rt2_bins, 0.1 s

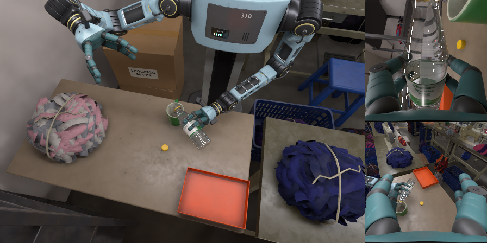R 426 -314 450, 47 80 -37, 88 -47 10, 112, tips 19 -66 131, 19 66 131, -19 66 131, -19 -66 131. L 428 -99 117, 75 -66 0, -6 -6 -100, 47, tips 19 32 130, 19 -32 131, -19 -32 131, -19 32 131. Camera 786 -20 914, -43 -12 -90, -23 97 -2

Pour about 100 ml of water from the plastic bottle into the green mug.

0 128 128 128 128 128 128 0 128 128 128 128 128 128 128 128 128 128 128 128 128 128 128 128 128 128 180 128 128 128 128 128 128 128 128 128 128 128 128
